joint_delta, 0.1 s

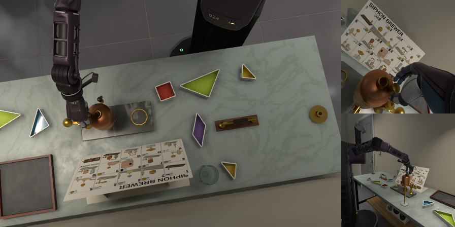R joints 115 58 -137 82 -58 32 159, 567 -323 227, 0 0 -100, 89 45 -1, 27, tips 12 20 104, 20 59 105, 6 59 105, -8 33 53, -18 33 49. Torso joints 729. Base. Camera 632 10 1266, -16 -6 -98, -36 93 0

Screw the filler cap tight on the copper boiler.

R383493660369637671155501t500500500i500500500m499500500r500500501l500500500 B500500500
